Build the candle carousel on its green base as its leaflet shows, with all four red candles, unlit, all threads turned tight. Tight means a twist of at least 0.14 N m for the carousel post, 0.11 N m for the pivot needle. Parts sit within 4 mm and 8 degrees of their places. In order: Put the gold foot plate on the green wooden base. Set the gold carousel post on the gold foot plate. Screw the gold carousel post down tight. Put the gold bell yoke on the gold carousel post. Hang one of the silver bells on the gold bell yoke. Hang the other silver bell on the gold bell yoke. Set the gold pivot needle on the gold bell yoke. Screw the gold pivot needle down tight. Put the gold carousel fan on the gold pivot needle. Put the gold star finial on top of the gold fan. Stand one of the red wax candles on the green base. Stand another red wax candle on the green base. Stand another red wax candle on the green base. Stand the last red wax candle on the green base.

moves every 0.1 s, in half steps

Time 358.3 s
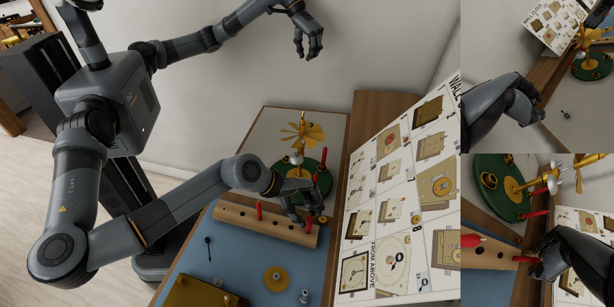C541 R528633335537582456577500564029t517524624i526569625m506570625r487540566e414593298 L551586467500600500436500577015t517469623i525437624m506437624r487459567e463576518

hold
hold
R500500500t500504500i500495500m500496500
R500502500t500506500i499493500m500494500
Rt500506500i499493500m500494500
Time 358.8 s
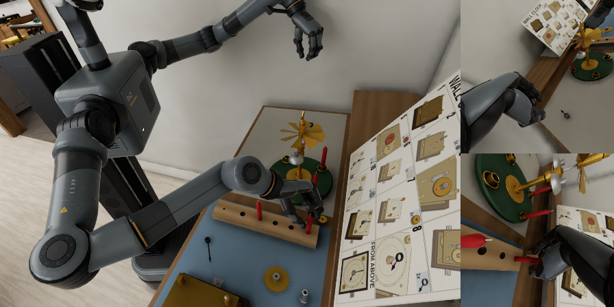C541 R528634335537582456577500564022t517527624i525565625m506566625r487540566e414594298 L551586467500600500436500577015t517469623i525437624m506437624r487459567e463576518

R500502500t500506500i499493500m500494500
R500502500t500505500i499493500m500494500
R500502500t500505499i499492499m500494499
Rt500506499i499492499m500494499
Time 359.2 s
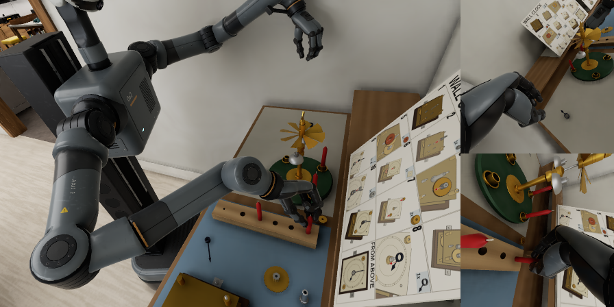C541 R528634335537582456577500564008t517533624i524557625m506559625r487540566e414594298 L551586467500600500436500577015t517469623i525437624m506437624r487459567e463576518

Rt500501500m500494500
Rt500503499i500498499m500499499
Rt501509497i500497498m500498498r500500498
Rt502515495i500495497m500497497r500500497
